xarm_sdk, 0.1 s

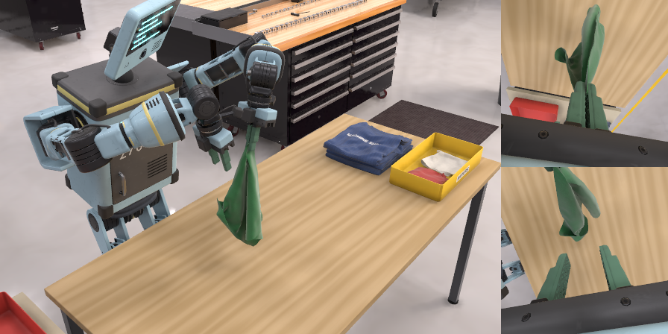R 495 -22 421, -1 25 -97, 100 -8 -3, 40. L 497 95 425, 0 -30 -96, 100 1 0, 2. Base. Camera 1406 -871 1138, -59 63 -51, 74 68 -2
right.set_servo_cartesian([495.0, -22.1, 420.7, -178.1, -14.6, 84.9])
right.set_gripper_position(312)
left.set_servo_cartesian([497.4, 95.5, 425.4, -180.0, 17.2, 90.8])
left.set_gripper_position(15)
base.move(0.0, 0.0, 0.0)

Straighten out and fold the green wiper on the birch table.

right.set_servo_cartesian([494.9, -22.1, 420.7, -178.0, -14.6, 84.9])
left.set_servo_cartesian([497.3, 95.5, 425.5, -179.9, 17.2, 90.8])
left.set_gripper_position(0)
base.move(-0.1, 0.2, 0.0)
